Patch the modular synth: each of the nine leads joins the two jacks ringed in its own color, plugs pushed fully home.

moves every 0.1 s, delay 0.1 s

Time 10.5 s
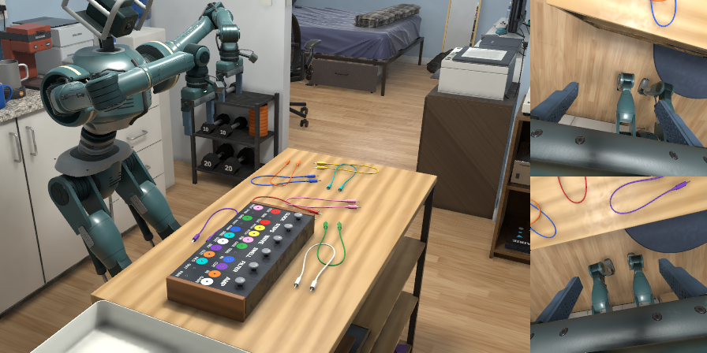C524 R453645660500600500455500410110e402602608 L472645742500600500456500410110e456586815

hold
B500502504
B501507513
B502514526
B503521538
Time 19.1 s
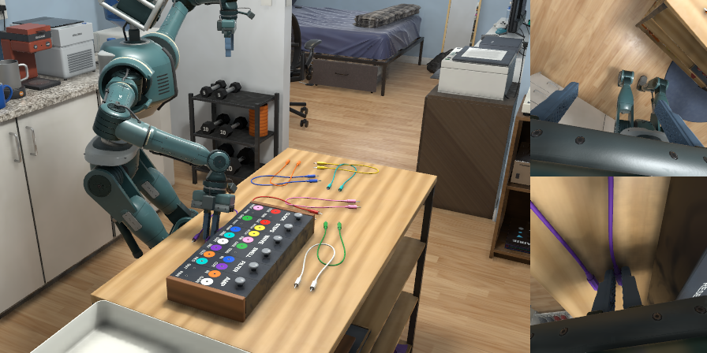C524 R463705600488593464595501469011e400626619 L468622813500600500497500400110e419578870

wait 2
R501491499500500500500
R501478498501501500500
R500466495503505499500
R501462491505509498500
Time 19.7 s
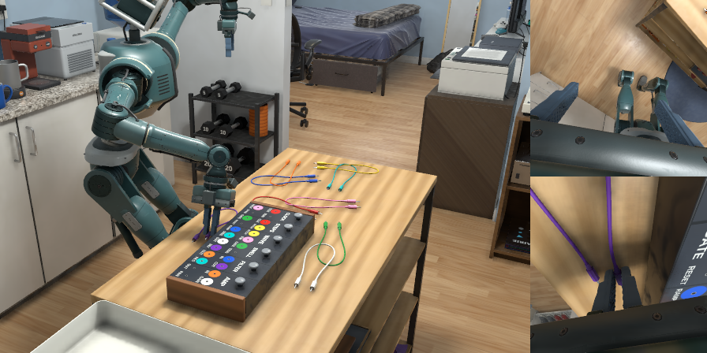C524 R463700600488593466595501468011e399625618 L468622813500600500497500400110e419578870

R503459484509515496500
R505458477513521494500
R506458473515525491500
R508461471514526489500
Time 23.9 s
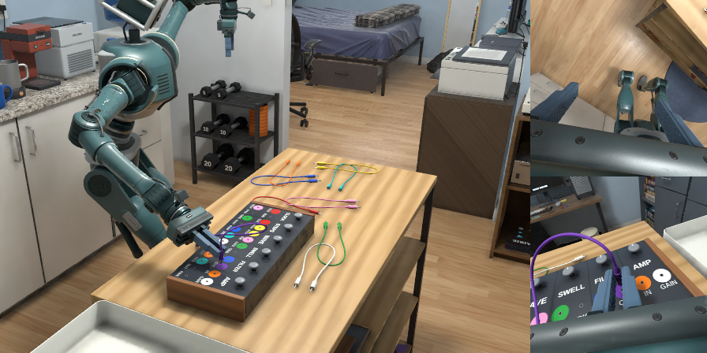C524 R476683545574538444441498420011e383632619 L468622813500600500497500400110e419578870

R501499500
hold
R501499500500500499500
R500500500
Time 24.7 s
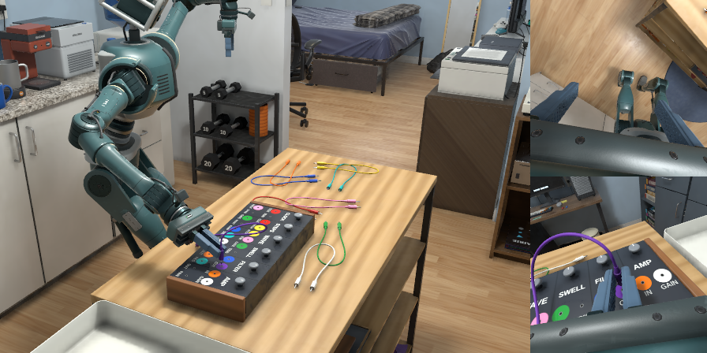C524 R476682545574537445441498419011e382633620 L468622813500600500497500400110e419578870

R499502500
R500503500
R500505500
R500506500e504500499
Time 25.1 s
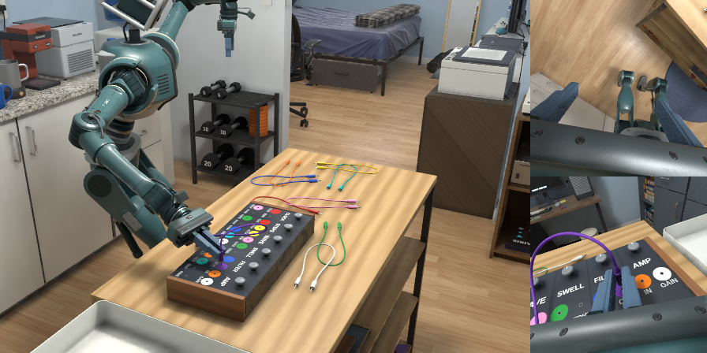C524 R476683545574537444440498420011e383633620 L468622813500600500497500400110e419578870

R500506500500500501500e505495499
R500507500e507494498
R499509500501500501500e507494498
R499508500501500501500
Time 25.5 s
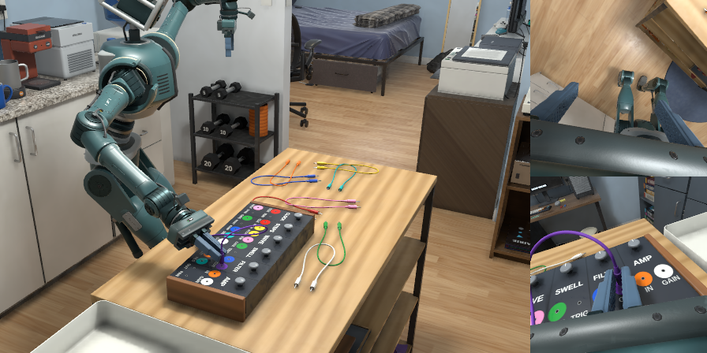C524 R476686545574538444440498420011e385632619 L468622813500600500497500400110e419578870

R499508500501501502500
R498509500
R498510501501500503500
R498510501502500503500
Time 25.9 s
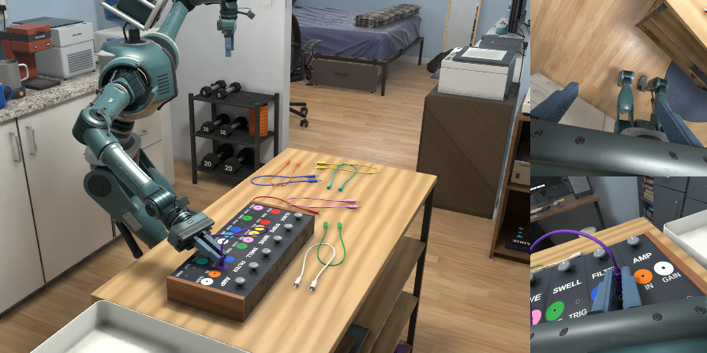C524 R476687545573537443439498420011e387630619 L468622814500600500497500400110e419578870

hold
hold
hold
R498504501
R499503501501499501511
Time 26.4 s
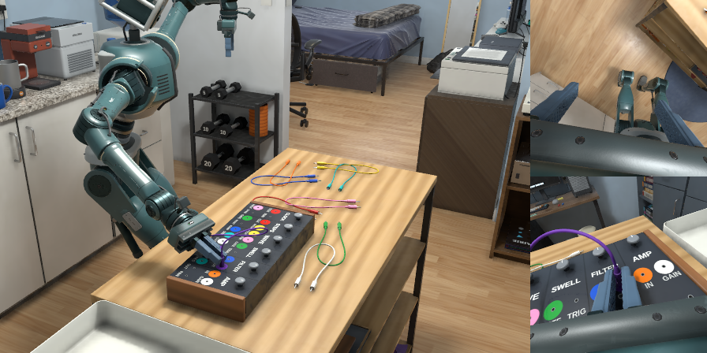C524 R476687545573538443439498421011e387630619 L468622813500600500497500400110e419578870

R499502502
hold
hold
hold
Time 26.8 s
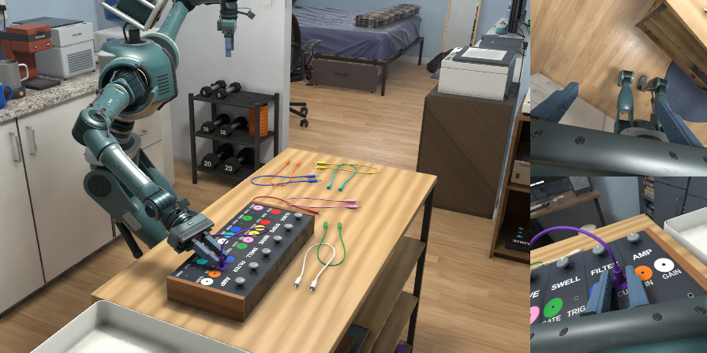C524 R476688545573539444440498420022e386630619 L468622813500600500497500400110e419578870

R496496502
R492490504
R489486506
R489483509501499500500
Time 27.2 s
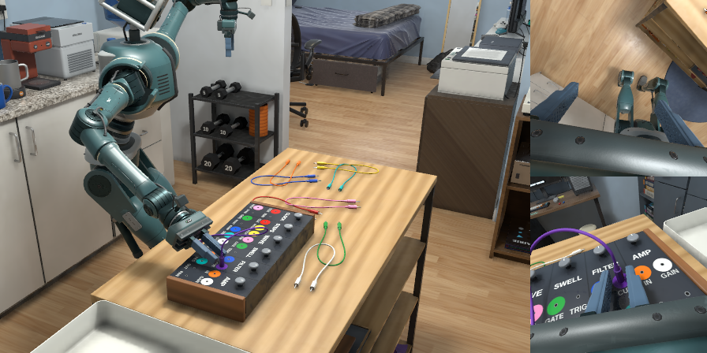C524 R474686546573539444440498420022e383629619 L468622813500600500497500400110e419578870

R488482510
R487480510501499501500
R488479511502497504500
R488477513504495506500
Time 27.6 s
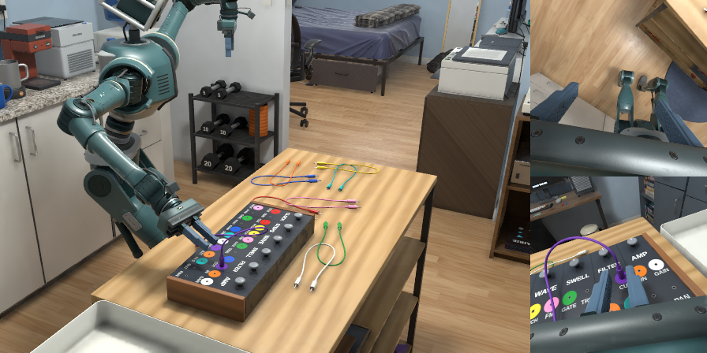C524 R469678550573541445441499419022e376622620 L468622813500600500497500400110e419578870

R489477515506492509506
R490479518509488514500
R491485519511485519500
R490491519510483522500
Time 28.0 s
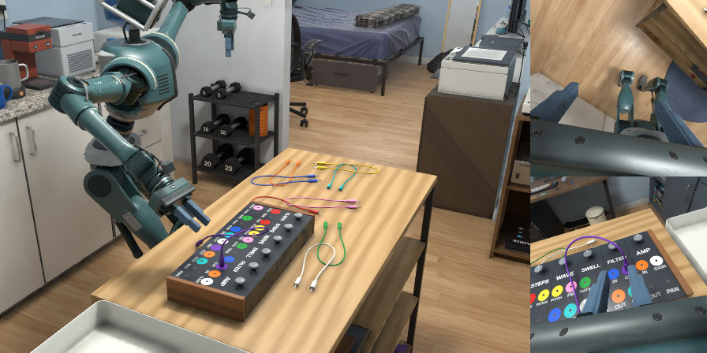C524 R465669556572555458451498413028e373607623 L468622813500600500497500400110e419578870

R489497519510483523500
R488502519509483524500
R487505519507483524500
R487505519505483524500
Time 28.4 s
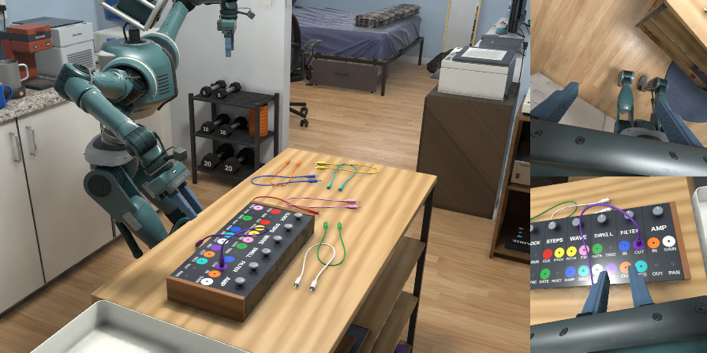C524 R460666564556581484474499403028e378600623 L468622813500600500497500400110e419578870

R486505518504482525500
R485508517502483526500
R485515516500483525500
R485523514499483524500
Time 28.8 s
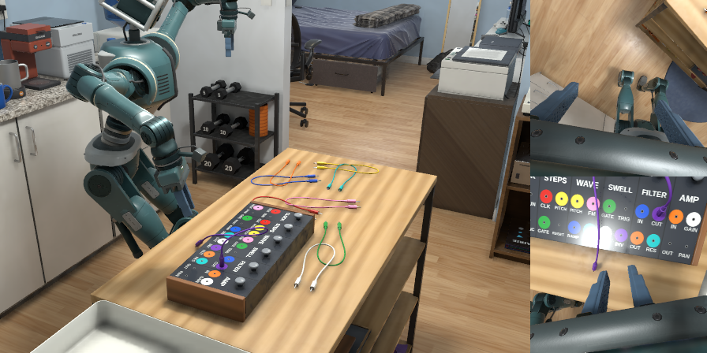C524 R454669572525597499499499400028e386600622 L468622813500600500497500400110e419578870

R486529513498484524500
R487530512496485523500
R488525511496486520500
R491516509496489515500
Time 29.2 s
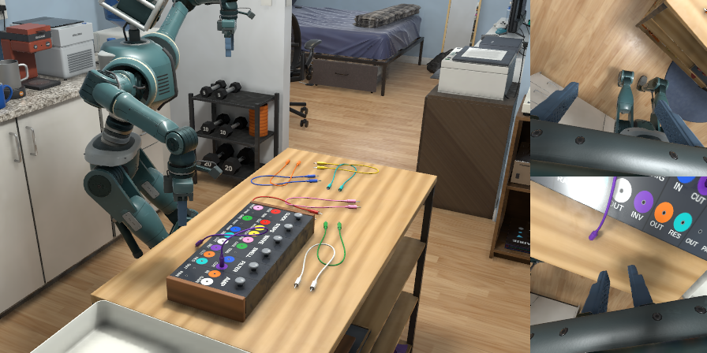C524 R448680577490599497523500403028e395604621 L468622813500600500497500400110e419578870

R494508505497493509500
hold
R500500500500499501500
hold
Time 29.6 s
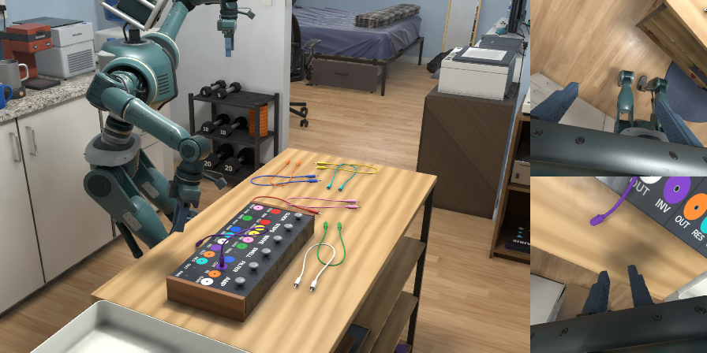C524 R445684580475596491534500406028e398606620 L468622813500600500497500400110e419578870

hold
hold
R502503503504507497500
R505505506509514494500
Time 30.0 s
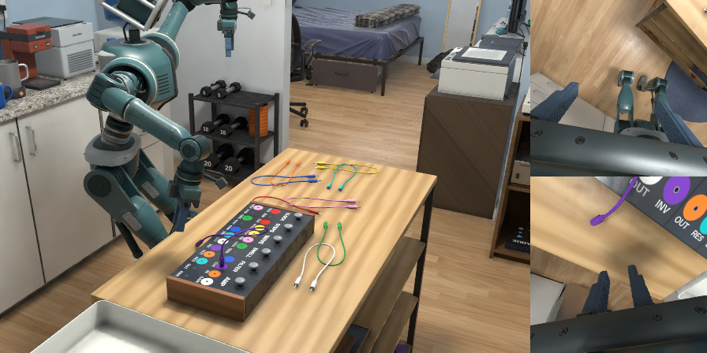C524 R445684580475596491534501406028e398606620 L468622813500600500497500400110e419578870

R508506507512520491500
R509506507513523489500
R510505508513526487500
R511505507513526486500
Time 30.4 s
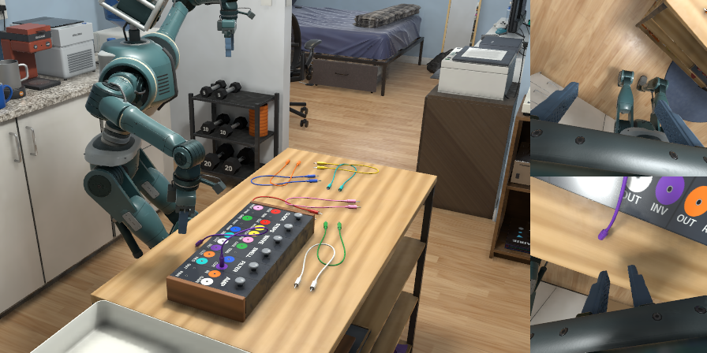C524 R448686582488599512509513401028e397612619 L468622813500600500497500400110e419578870

R512504506511526485500
R512505505509525486500
R509504503506521488500
R507504502505515491500
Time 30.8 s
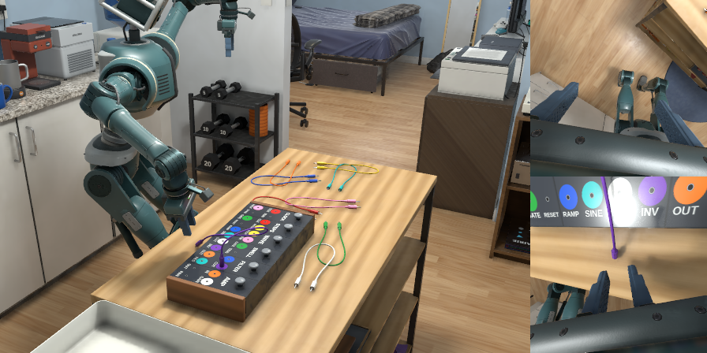C524 R453689585516595527477530407028e393611619 L468622813500600500497500400110e419578870

R503502500503509495500
hold
hold
hold
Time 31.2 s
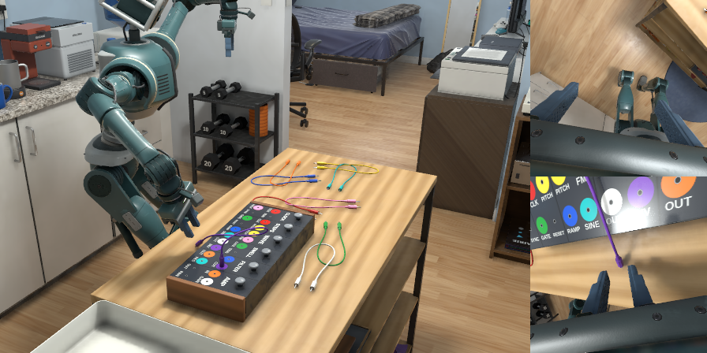C524 R455690586528592528466537413028e392609620 L468622813500600500497500400110e419578870

R502507503498502498493
R504514506496505497500
R505516507496506497500
R505515505498504498500
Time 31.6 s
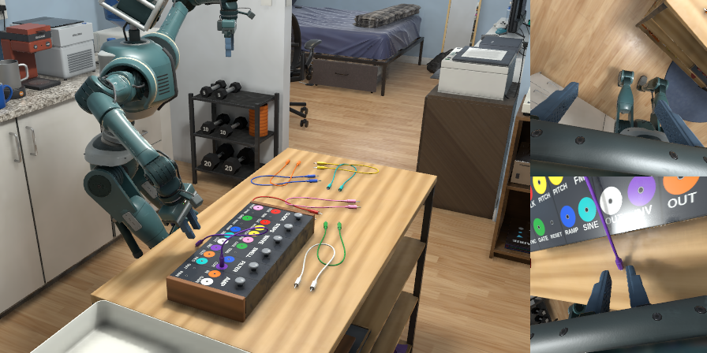C524 R455693587531592525464535413021e391607620 L468622813500600500497500400110e419578870

R504514504499502499500
R504514503
R504511503
R503508502
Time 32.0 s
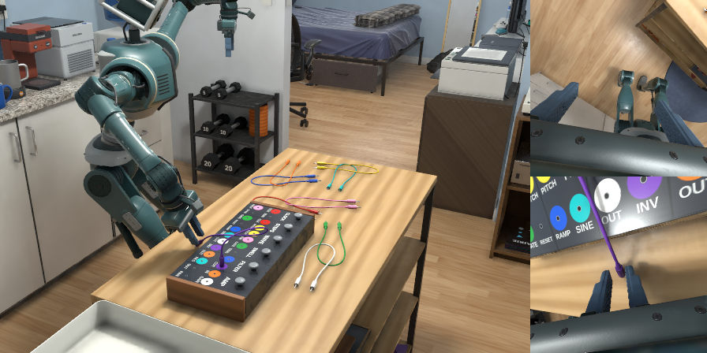C524 R457699589534592521462534414021e391609620 L468622813500600500497500400110e419578870

R502505501
hold
hold
hold
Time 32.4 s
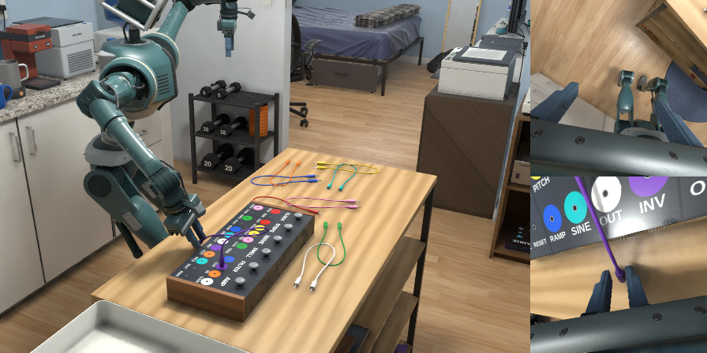C524 R458701589534592521462534414021e392611619 L468622813500600500497500400110e419578870

R500499500500500500479
hold
hold
hold
hold
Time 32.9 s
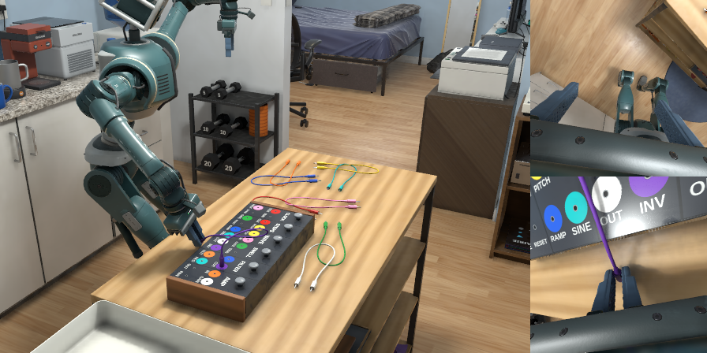C524 R458701589534592521462534414011e392611619 L468622813500600500497500400110e419578870

hold
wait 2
R500491499
R500480499
R502470496498501498500
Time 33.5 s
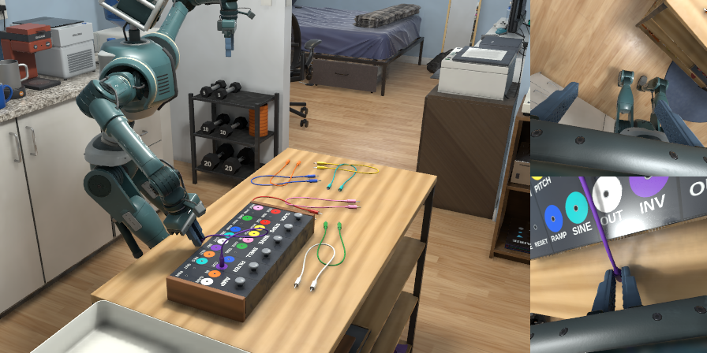C524 R458700589534592521462534414011e392610619 L468622813500600500497500400110e419578870

R504464491495502496500
R507460482492503493500
R511456474488504491500
R513456467484505488500
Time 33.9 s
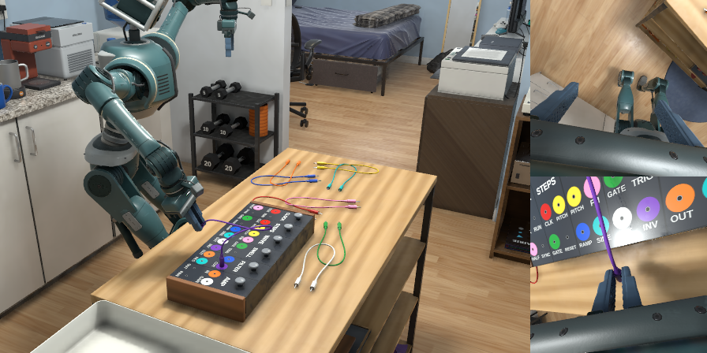C524 R460685585539591514461530413011e389600622 L468622813500600500497500400110e419578870

R515460464482505486500
R517468461481505484500
R518479460480504484500
R516494464480503484500
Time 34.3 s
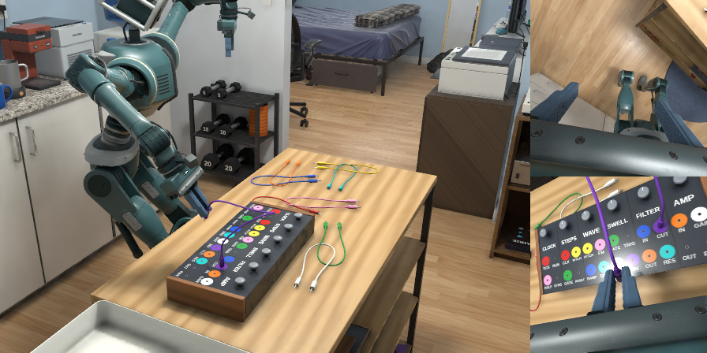C524 R467668570557582489460516410011e385595624 L468622813500600500497500400110e419578870

R513504471482502486500
R509514487488501490500
R504521501493501495500
R501525512497501498500
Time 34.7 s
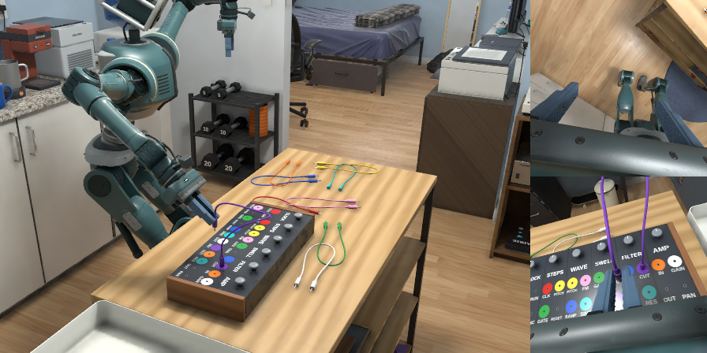C524 R472669559571564470459502409011e382604622 L468622813500600500497500400110e419578870

R499525516
R498521515
R498515511
R499508506
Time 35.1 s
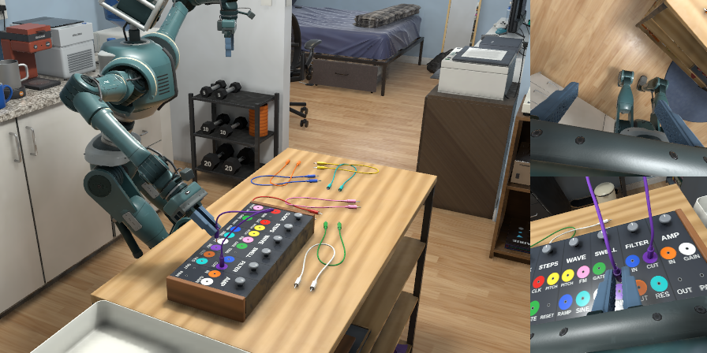C524 R472679564572562467458500409011e381607621 L468622813500600500497500400110e419578870

hold
hold
hold
hold
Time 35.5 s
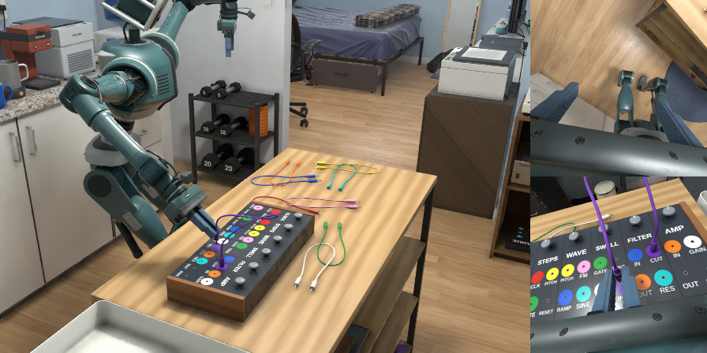C524 R472681566571562467458500409011e381608621 L468622813500600500497500400110e419578870

hold
R500499499
hold
hold
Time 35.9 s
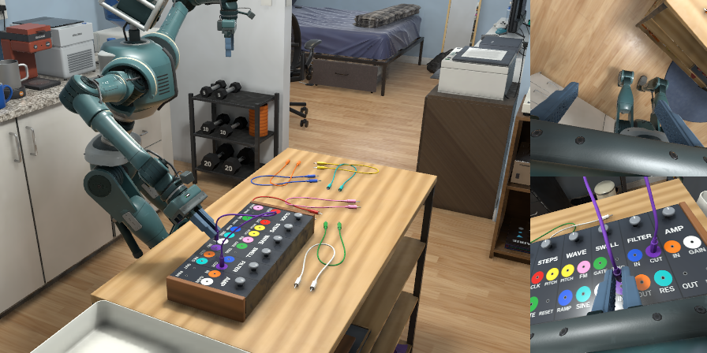C524 R472681565571562467458500409011e381608621 L468622813500600500497500400110e419578870

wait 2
R499501500499500500500
R499503501
R500505503499500500500
R500506503499500500500
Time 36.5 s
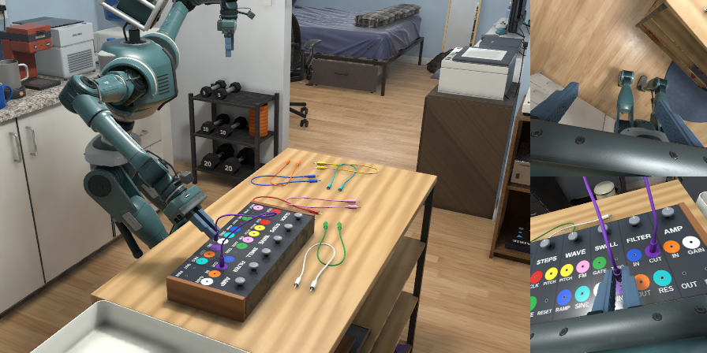C524 R472681565571561467458499409011e380608621 L468622813500600500497500400110e419578870

R500505503
R500505502
R500506501
R500506500
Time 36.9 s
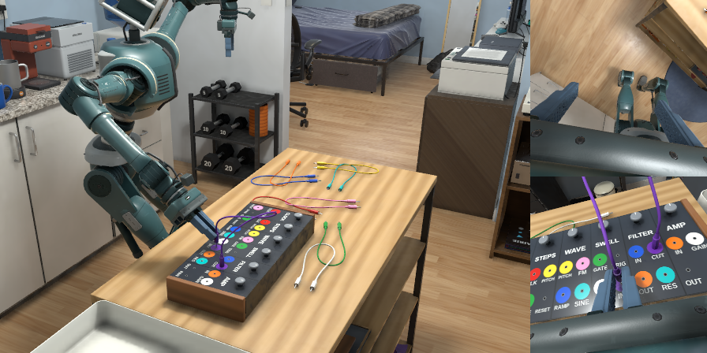C524 R472684567572561466458498409011e380609621 L468622813500600500497500400110e419578870

R500505499
hold
hold
hold
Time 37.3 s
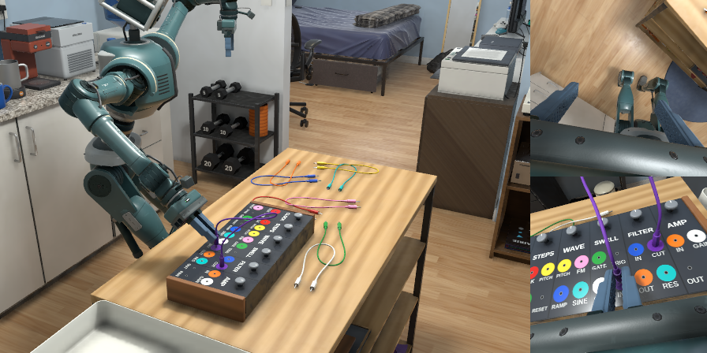C524 R471685567572561466458499409011e380611620 L468622814500600500497500400110e419578870

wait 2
R500505500
R500508500
R500510500500500501500
R500511499501500502500
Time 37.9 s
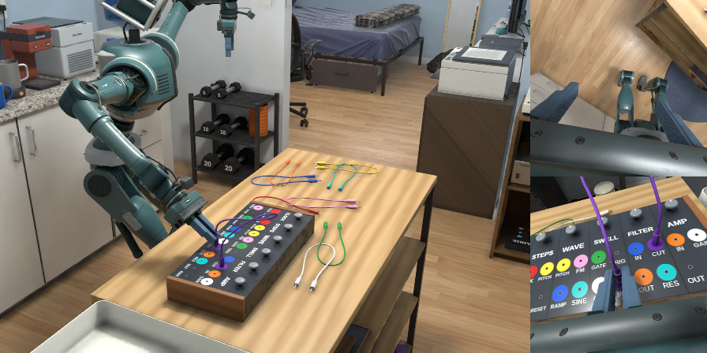C524 R471686567572561466458498409011e380611620 L468622813500600500497500400110e419578870

R500511500
R500513500501500502500
R500515500501500503500
R499517500
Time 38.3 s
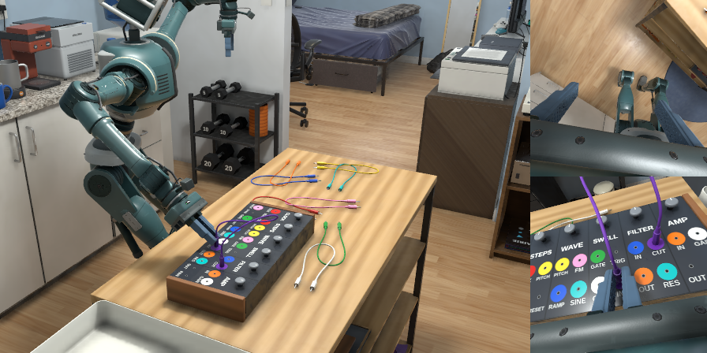C524 R472686567572561466458498409011e381612620 L468622814500600500497500400110e419578870

R499520500502499504500
R499522500
R499524500
R501503498500500500500
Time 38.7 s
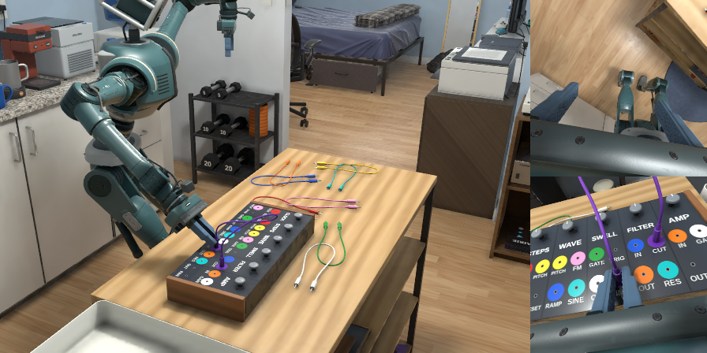C524 R471688567571561466458498409011e381613620 L468622814500600500497500400110e419578870

hold
hold
hold
hold
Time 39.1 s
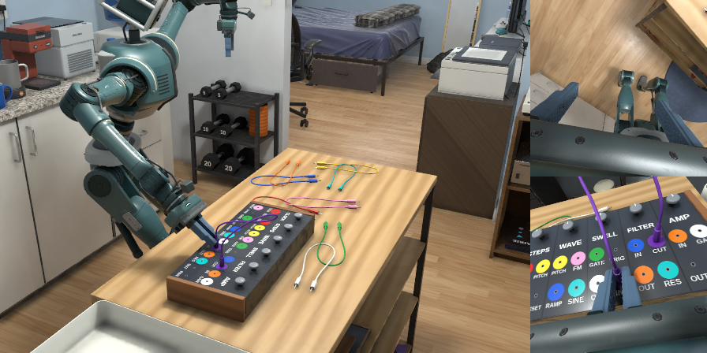C524 R471688567572561466459498409011e381613620 L468622814500600500497500400110e419578870

hold
R500502499
R500502500500501501511
hold
R500500500
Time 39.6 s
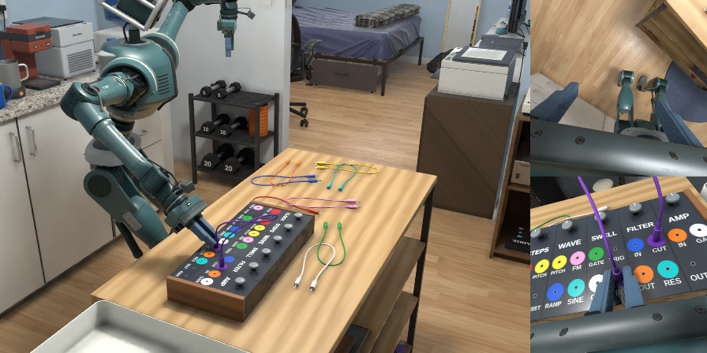C524 R471688567571562466458498409019e381612620 L468622813500600500497500400110e419578870

hold
R498498501
R492491503
R485481506
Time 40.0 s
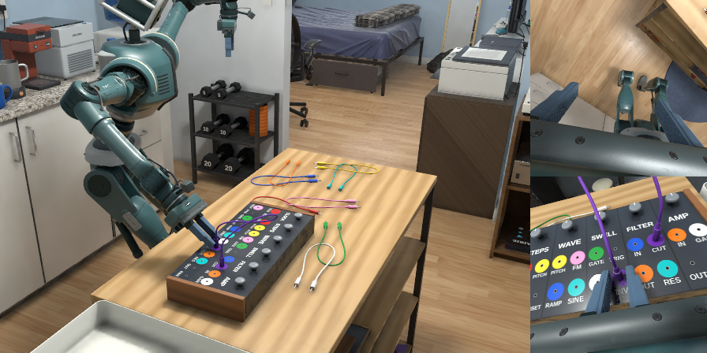C524 R471688567571562466458498409022e381612620 L468622813500600500497500400110e419578870

R480473509
R479472511
R482476509
R486482506
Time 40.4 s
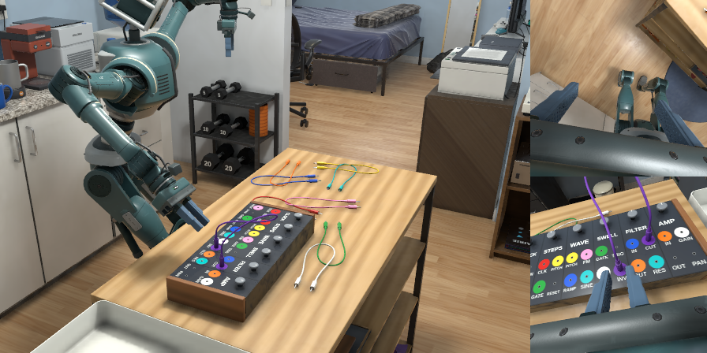C524 R463677571571562465458498409022e373602624 L468622813500600500497500400110e419578870

R493490503
hold
R500501500
R500501500
